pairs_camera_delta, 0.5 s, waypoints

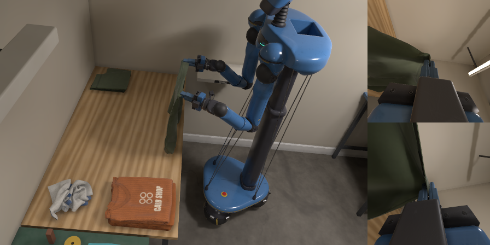R 8 -382 1960, -99 -12 -6, 13 -74 -66, 7. L -5 -152 1699, -88 -39 27, 12 -74 -66, 3. Base. Camera 1479, 10 -74 -66

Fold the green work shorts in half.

R: position x=+9 y=+20 z=+5 rotation rx=-0.2 ry=-1.6 rz=+1.4 grip=-2 | L: position x=+9 y=+20 z=+4 rotation rx=+0.0 ry=-1.6 rz=+1.5 grip=+2 | base forward=+0 left=+0 turn_left=+0.0
